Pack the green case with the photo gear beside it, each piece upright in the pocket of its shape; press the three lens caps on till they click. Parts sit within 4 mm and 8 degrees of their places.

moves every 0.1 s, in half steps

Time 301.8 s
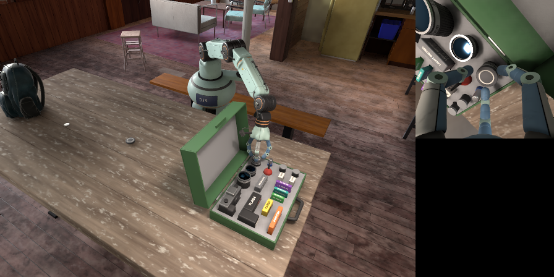C537 R560706490493596472531529591052t500467647i529517647m471518647e534615584

R546458505504528488500
R568454502507538483500
R574452507509542482500
R564460527509538484500
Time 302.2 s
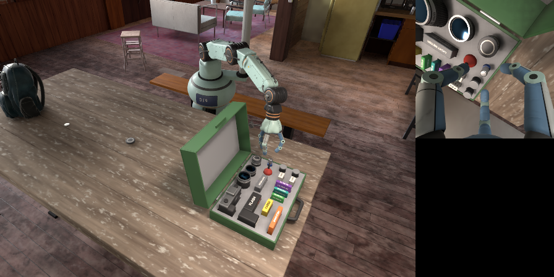C537 R573696492497597477557520580063t500461647i534520647m466519647e540620585

R539470548509532489500
R513478576509524490500
R490488596508518493500
R473498608509510495500
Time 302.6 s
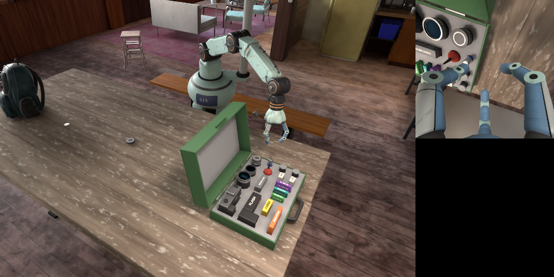C537 R577692507500599483572512568063t500461647i534520647m466519647e539603592

R459506611509504497500
R442508604508504497500
R426510593506506498500
R410512577506508500500
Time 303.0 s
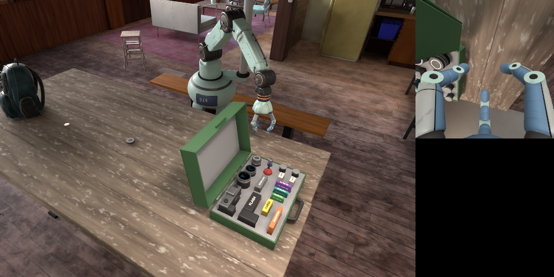C537 R568693527502599487575507566063t500461647i534520647m466519647e531583603

R397512562508510499500
R391510547506510500500
R386510539506512500500
R386510530506514500500
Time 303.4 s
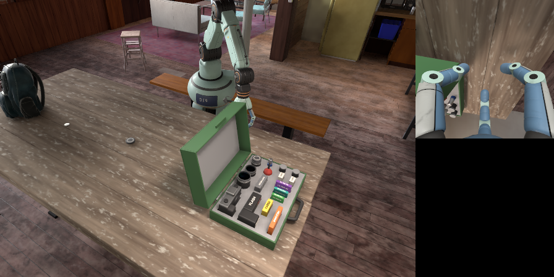C537 R542696541502600491581504559063t500461647i534520647m466519647e519574608

R382510525504514501500
R382510519503514501500
R382508514503514501500
R381508511504514501500
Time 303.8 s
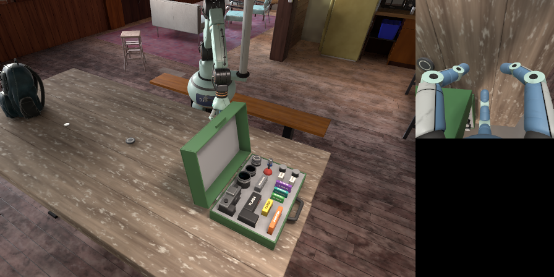C537 R516698546502600493587502550063t500461647i534520647m466519647e508572610

R382508506504514501500
R381510504503516501500
R382508502503514501500
R378508501503514501500
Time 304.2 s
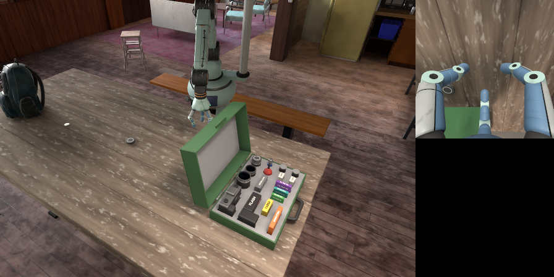C537 R490699547502600495592500540063t500461647i534520647m466519647e497573609

R380508501503516501500
R379508499501516502500
R381508498501516502500
R383510497503516501500
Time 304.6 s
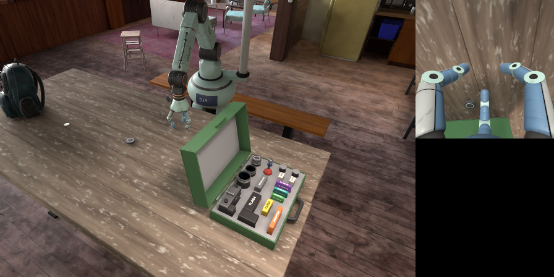C537 R464701547502600496596499529063t500461647i534520647m466519647e485577608

R383510497503514501500
R381510498501514504500
R381510498501516504500
R381512498503516501500
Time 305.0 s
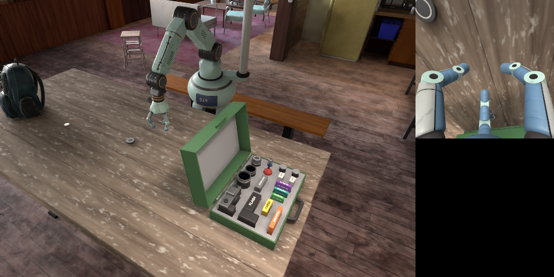C537 R438703547501600497598499518063t500461647i534520647m466519647e473584605

R383514497503516501500
R380516496501516502500
R383518497501514502500
R390522499501514502500
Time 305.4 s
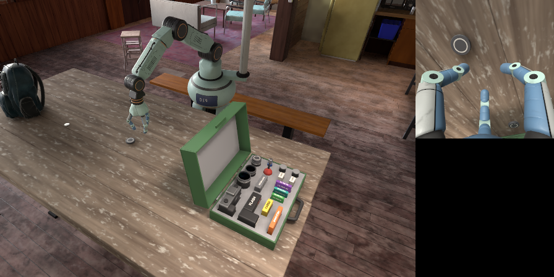C537 R411707547501600499600499506063t500461647i534520647m466519647e459597603

R404526499501514502500
R436532498501510502500
R466540499501506502500
R487542498501504502500
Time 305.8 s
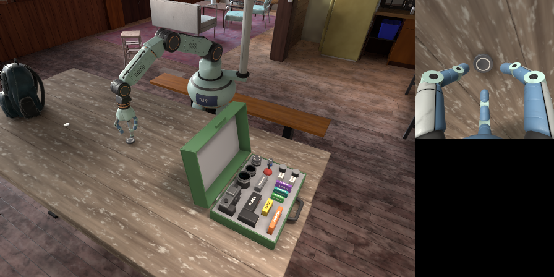C537 R397714547501600500600499499063t500461647i534520647m466519647e450610602

R497536499
R502522499
hold
R500500500
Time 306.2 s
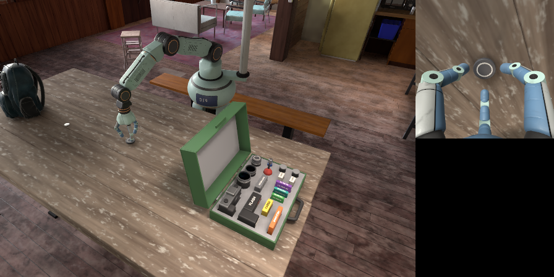C537 R396719547500600500600500498063t500461647i534520647m466519647e449613601

hold
R500504500500502500500
R500520500
R500536500
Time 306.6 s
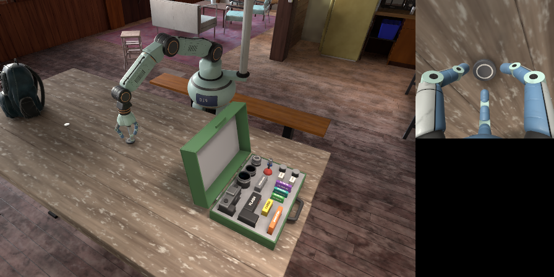C537 R396721547500600500600500497063t500461647i534520647m466519647e449615601

R500536500
R501528502
R500514500
hold
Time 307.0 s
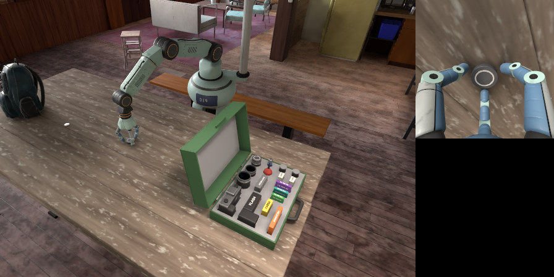C537 R396727547500600500600500497063t500461647i534520647m466519647e448618600

R500500500
Rt500505500i495497500m505497500
hold
Rt500506500i495497500m505497500
Rt500506500i495497500m505497500
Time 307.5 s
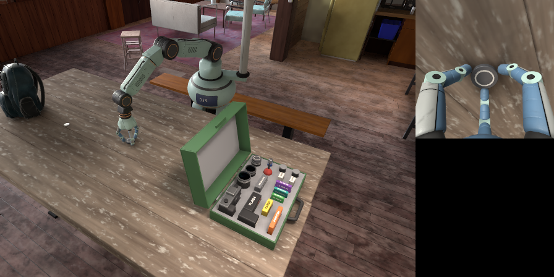C537 R396727547500600500600500497054t500465647i530517647m470517647e448618600

Rt500506500i495497500m505497500
Rt500506500i495497500m505497500
Rt500503499i496498499m504498499
Rt500506497i491495496m509495496
Rt500510496i486492494m514492494
Rt500512496i485491494m515491494
hold
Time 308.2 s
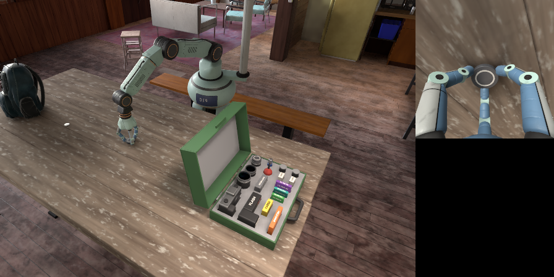C537 R396727547500600500600500497044t500470646i526515647m474515647e448618600

hold
R500482500
R503464501500498500500
R521458506500492500500
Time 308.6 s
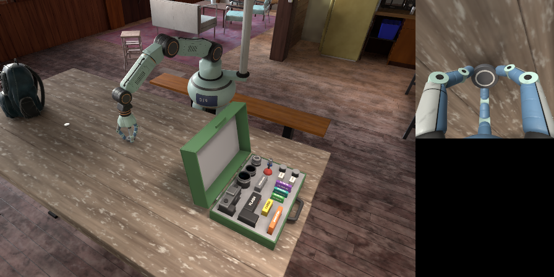C537 R397722547500600500600500498044t500470646i526515647m474515647e449615600

R544460511500488500500
R571460516500484500500
R594460521500480500500
R605462524500480500500
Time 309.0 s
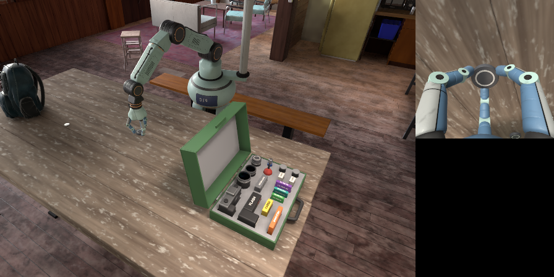C537 R414713551500600499599501511044t500470646i526515647m474515647e457599603

R608464525502482499500
R608466525502484499500
R611466523501484497500
R610468524501484497500
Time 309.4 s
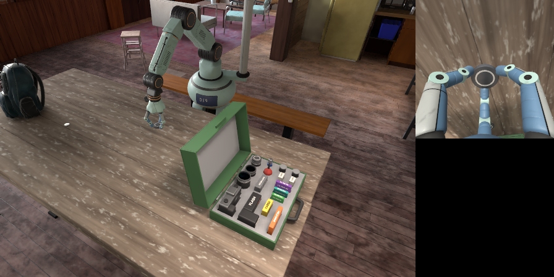C537 R438706556499600499597501524044t500470646i526515647m474515647e471583607

R611472523501484497500
R611476522501484497500
R611480523502482499500
R610490524502480499500
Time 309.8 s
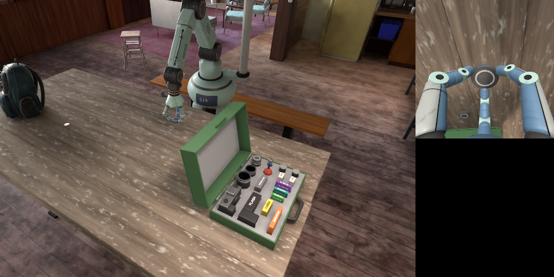C537 R462701561499600500593501536044t500470646i526515647m474515647e484573613

R604500522501482497500
R588504517501484497500
R568508515501486497500
R543514509499490498500
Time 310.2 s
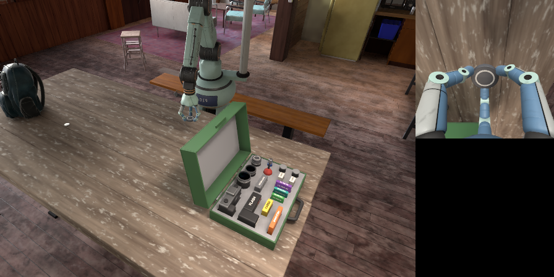C537 R479702565500600500588500547044t500470646i526515647m474515647e492569615

R525516504499492498500
R511510502
hold
hold
hold
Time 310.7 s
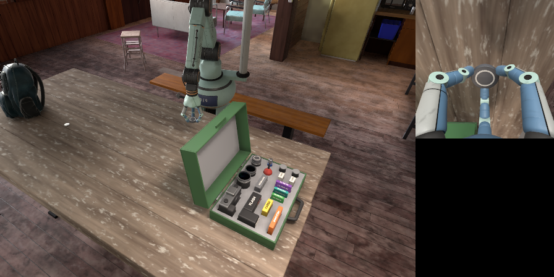C537 R481704565500600500587500549044t500470646i526515647m474515647e493570614

B499501498
B497505492
R500500500 B494511482
B490517473
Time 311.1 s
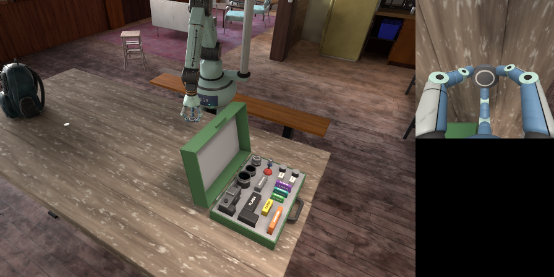C537 R481704567501600500588499547044t500470646i526515647m474515647e494570615

B487522465
B485527458
B483531451
B481533447
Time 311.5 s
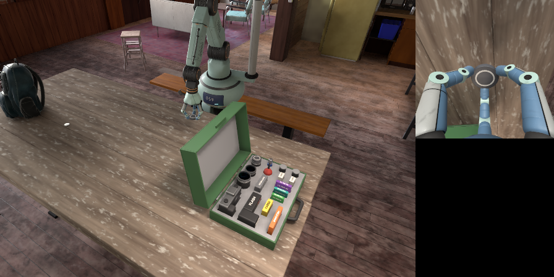C537 R482704574501600500593500536044t500470646i526515647m474515647e501570620

B480536443
B480537442
B480537441
B481536443
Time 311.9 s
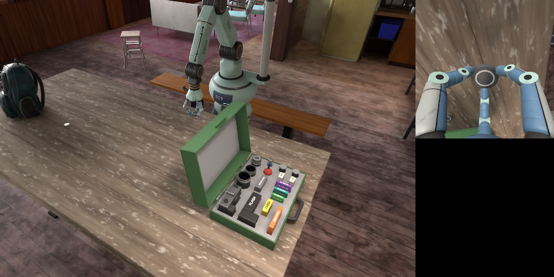C537 R484704582500600500598500521044t500470646i526515647m474515647e511570626

B481534445
B482532449
B484528455
B487523462
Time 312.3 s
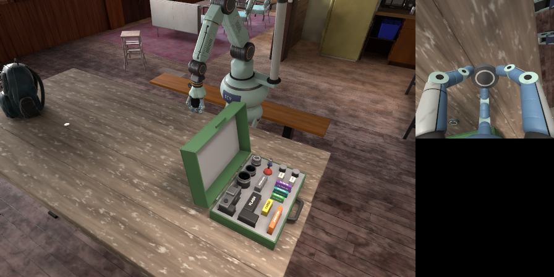C537 R488704591500600500600500503044t500470646i526515647m474515647e521570629

B489519469
B492513478
B496507488
B499503497
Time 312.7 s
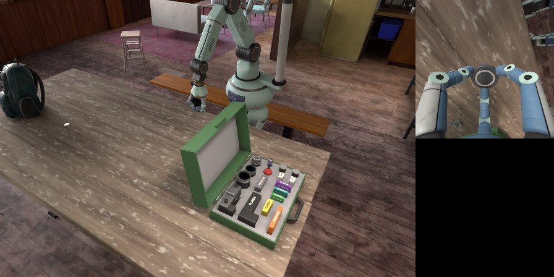C537 R490704594500600500600500496044t500470646i526515647m474515647e525570630

B500504504
B501509508
B501516512
B501522516
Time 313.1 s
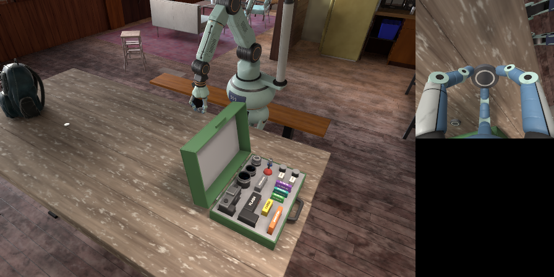C537 R492704592500600500600500498044t500470646i526515647m474515647e528570626

B501527520
Rm515493494 B502530523
B502532525
B502534527
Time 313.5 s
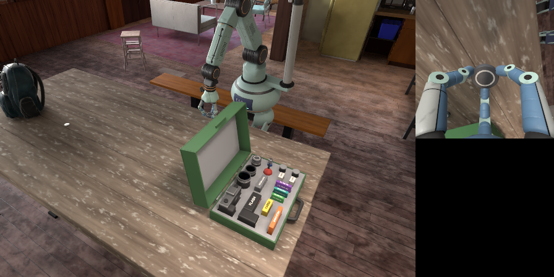C537 R507704576500600500600500505044t500470646i527515647m475515647e540570615

B501535528
B501535528
B502534527
B502533526
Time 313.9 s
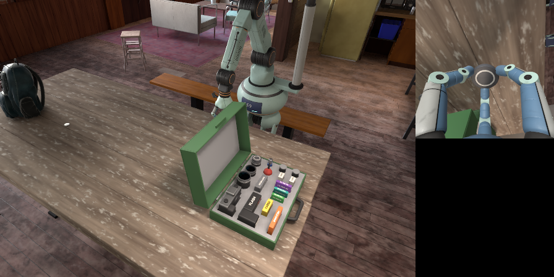C537 R526704561500600500599500513044t500470646i527515647m475515647e555570602

B502531524
B501526521
B501522518
B501517513
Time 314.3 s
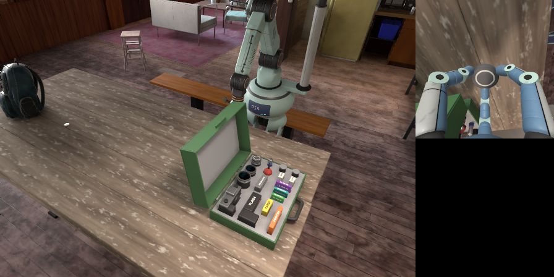C537 R541704550500600500598500520044t500470646i527515647m475515647e567570593

B501512509
B501505505
Rm514491494
hold
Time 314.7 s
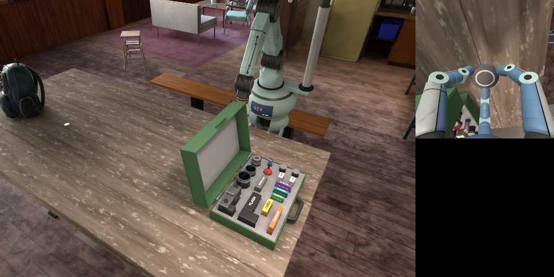C537 R545704547500600500598500522044t500470646i527515647m475515647e570570590

hold
hold
hold
hold
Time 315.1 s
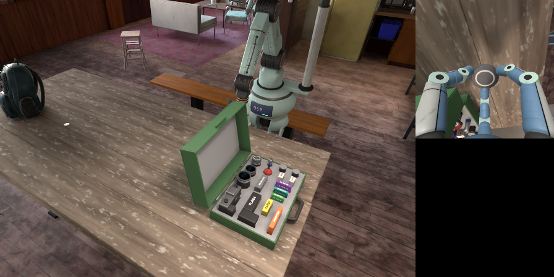C537 R545704547500600500598500522044t500470646i527515647m475515647e570570591

R500496500
R500480500
R502464499
R515460493500498500500
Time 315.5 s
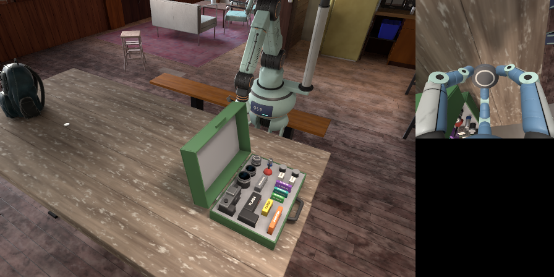C537 R545701547500600500598500522044t500470646i527515647m475515647e572568593

R535460484
R563464468501498502500
R585466452501498504500
R588470434501496502500
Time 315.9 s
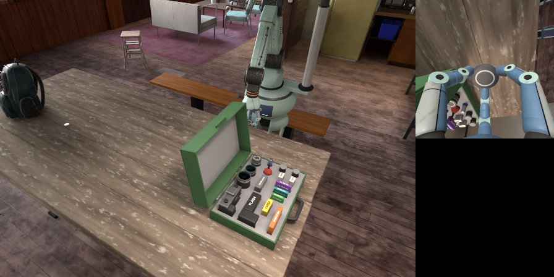C537 R557692540498600500597502523044t500470646i527515647m475515647e579564595

R577478421502494499500
R560482404502492499500
R546486394500492500500
R532490388500490500500
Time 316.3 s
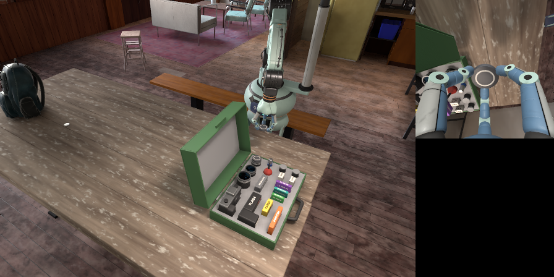C537 R571687521497600501596502528044t500470646i527515647m475515647e584569586

R518494386499488498500
R498502389499488498500
R479512389497486499500
R457524398497488499500
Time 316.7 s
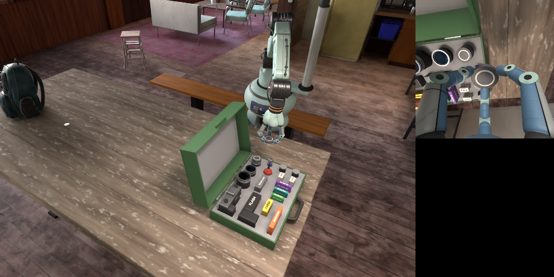C537 R571688496498600502593501537044t500470646i527515647m475515647e584582570

R438534411497488497500
R424540424497490497500
R419544437497490499500
R433544453497492499500
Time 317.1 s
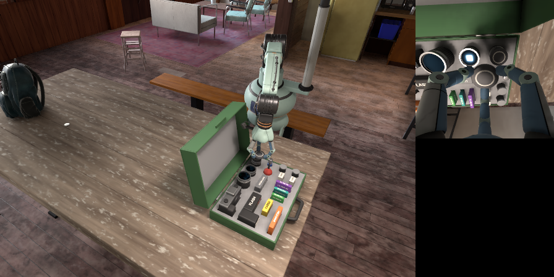C537 R557696479500600501589499545044t500470646i527515647m475515647e576603558

R454542469
R475540483498498501500
R490534495
R497522499
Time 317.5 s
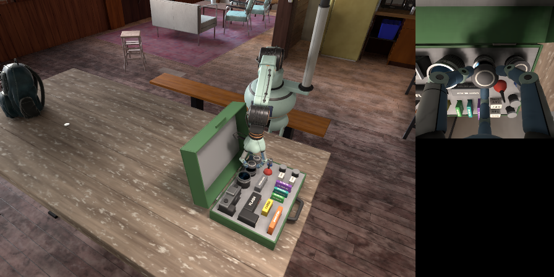C537 R551704475500600501588499547044t500470646i527515647m475515647e573615554

R500506500498500501500
hold
hold
Rt500513495i482491492m516491493
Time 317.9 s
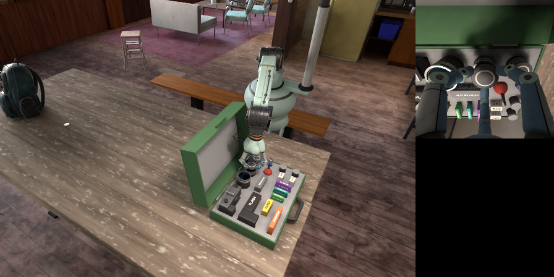C537 R551705475500600500588500547044t500470646i526515647m475515647e573614554

R498504501t500517493i478488489m521488490
R498506501i477488489
R497508499m522488489
R499508498498500501500i478487490
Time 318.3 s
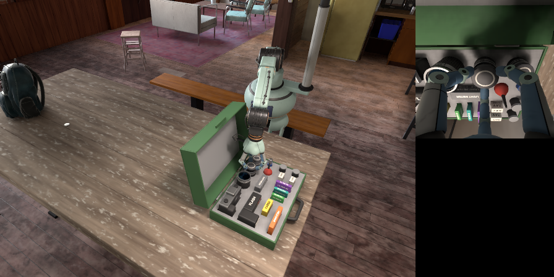C537 R550706475500600500588500547043t500471646i526515646m474514646e573615554

R500508500
R500508500
R500508500
R500508500
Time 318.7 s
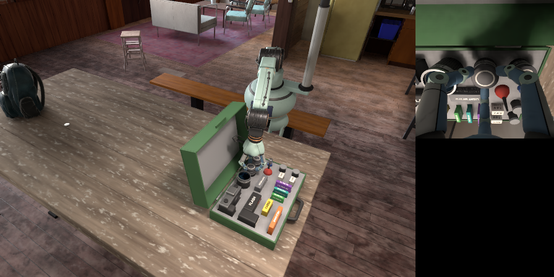C537 R550708475500600500588500547043t500471646i526515646m475514646e573615554

R500510500
R500510500
R500512500
R500516500
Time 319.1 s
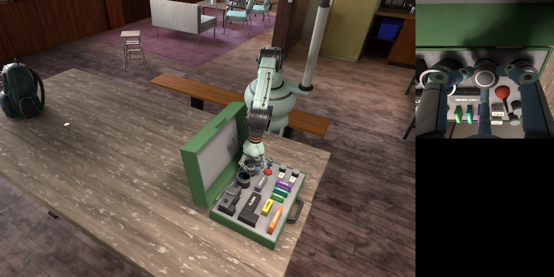C537 R550709474500600499588501547043t500471646i526515646m475515646e573616553

hold
hold
R499502498
hold
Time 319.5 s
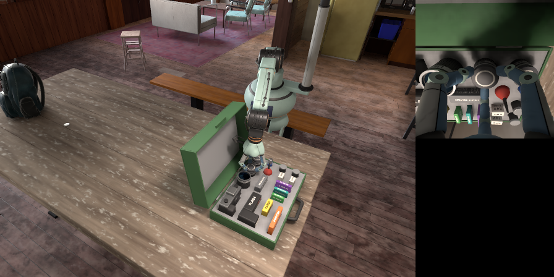C537 R550709474500600500588500547043t500471646i526515646m475515646e573616553

hold
hold
R500500500
hold
hold
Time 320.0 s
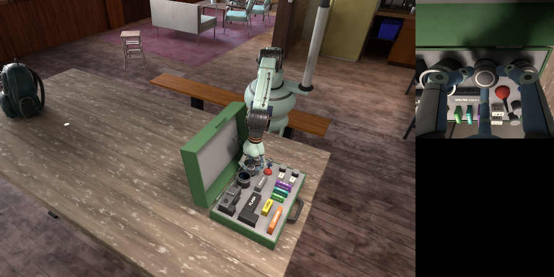C537 R550709474500600500588500547043t500471646i526515646m475515646e573616553

hold
Rt500516494i479487490m521489491
Rt500508498i489494497m510494497
Rt500499500i500500501m500500501
Rt500498500i502501500m498501500
Rt500496499i503502499m497502499
Ri503502499
Rt500498500
Rm498501500
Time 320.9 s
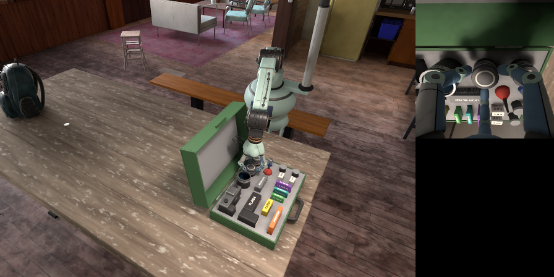C537 R550709474500600500588500547052t500466646i530518646m471517646e573616553

Rt500499501
R500492500t500499501
R501480502t500498500i501501500m498501500
R507464508497504499500t500487500i511506500m489507500
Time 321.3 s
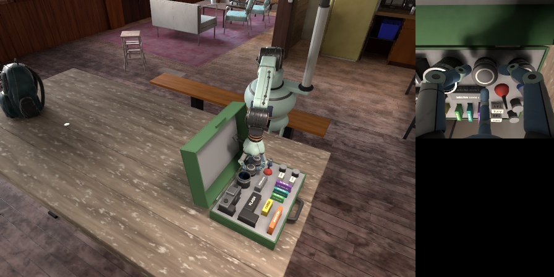C537 R550706475500600499588500547056t500464646i531518646m469518646e573615554

R518452515497508497500
R538444531496514495500
R559442550494518494500m496502500
R574442562493520492500
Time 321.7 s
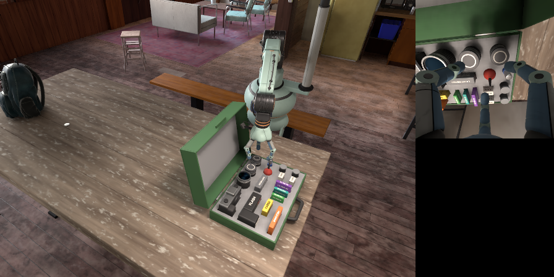C537 R558695481503600495592499538078t500453646i541523646m460524646e576597561

R581446565495522491500
R576452569495522491500
R568456576494524489500
R542466587494524487500
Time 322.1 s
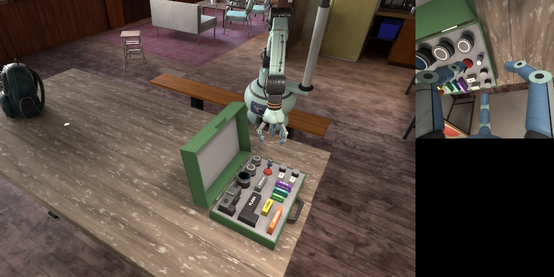C537 R576683498508599487598494519079t500452646i541524646m459524646e583577577

R512478597494524489500
R479494600494522489500
R451508597497520491500
R430518591497518492500
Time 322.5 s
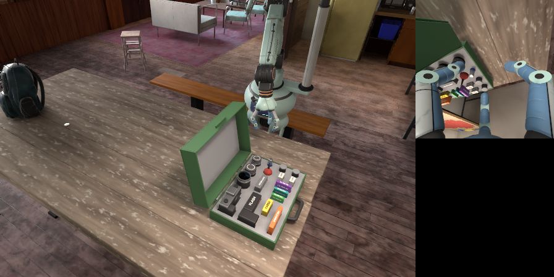C537 R570683520513597481599488504079t500452646i541524646m459524646e582565593

R419524585498514494500
R412528576499512496500
R409530569499512496500
R405534562497512497500
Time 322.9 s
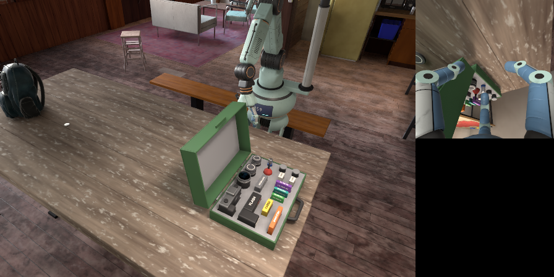C537 R551689536515596477598483494079t500452646i541524646m459524646e575563599

R400536555497512499500
R398538537497512499500
R393542515497514499500
R397544484496512499500
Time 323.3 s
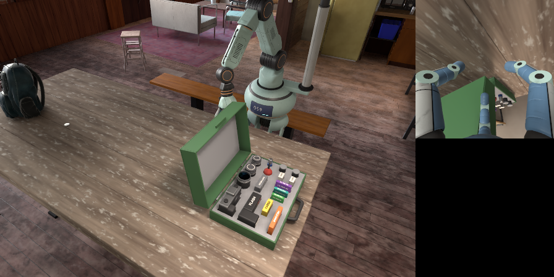C537 R528698542515595473597481486079t500452646i541524646m459524646e562569597

R406544452494512500500
R424538424494510502500
R443532405497508503500
R455528391495506504500
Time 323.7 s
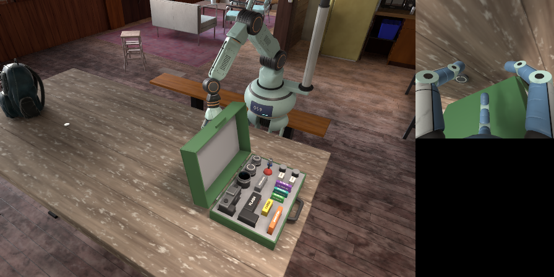C537 R512706525512594469596481480079t500452646i541524646m459524646e550583588

R463526386495506504500
R465524385495506504500
R468524386494504502500
R472524398494504502500
